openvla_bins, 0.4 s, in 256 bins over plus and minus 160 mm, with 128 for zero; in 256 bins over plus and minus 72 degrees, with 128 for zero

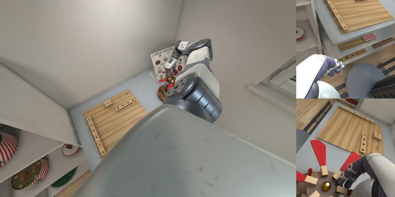R 189 -190 826, 16 71 69, -86 45 -25, 15, tips 15 31 125, 25 60 126, 7 62 125, -10 42 56, -22 42 51. L -262 542 248, 68 42 61, 41 47 -78, 96, tips 15 12 123, 21 -106 124, 4 -106 125, -13 -107 122, -28 -104 102. Base. Head -58 55. Camera 1551, 0 -57 -82

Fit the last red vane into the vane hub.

128 126 125 128 128 128 43 128 130 127 127 129 127 128 127 128 128 127 133 128 126 132 128 128 128 128 128 128 255 128 128 128 128 128 128 128 128 128 128 128 128 128 128 128 128 128 128 128 128
